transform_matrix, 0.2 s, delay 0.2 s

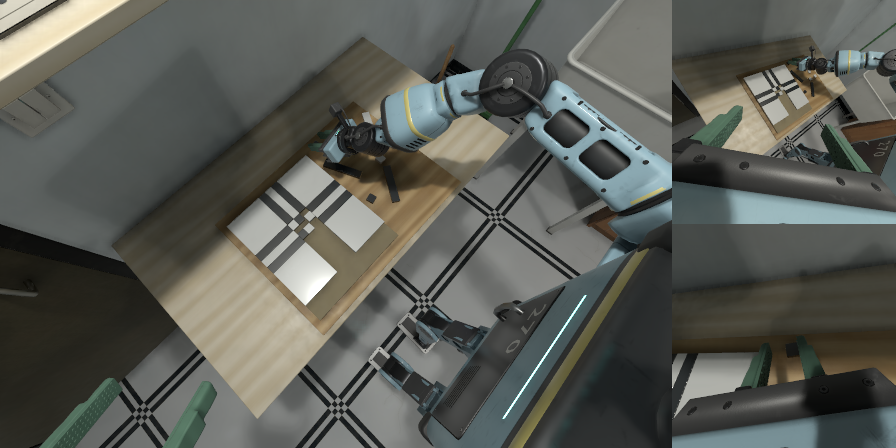R 684 -189 59, 76 15 -63, 18 -98 -1, 36. L 389 314 457, 38 -64 -67, -70 -67 25, 110. Base. Camera 294 136 806, 23 -23 -95, -73 -68 -1
right matrix: 0.618 0.183 0.764 0.684 0.110 -0.983 0.146 -0.189 0.778 -0.006 -0.628 0.059; gripper: 0.036
left matrix: 0.607 -0.699 0.378 0.389 -0.375 -0.671 -0.640 0.314 0.701 0.247 -0.669 0.457; gripper: 0.110
base: 0.000 0.000 0.000

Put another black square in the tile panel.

right matrix: 0.624 0.140 0.769 0.687 0.090 -0.990 0.108 -0.194 0.776 0.002 -0.630 0.055
left matrix: 0.607 -0.699 0.377 0.389 -0.375 -0.671 -0.640 0.314 0.700 0.248 -0.669 0.456
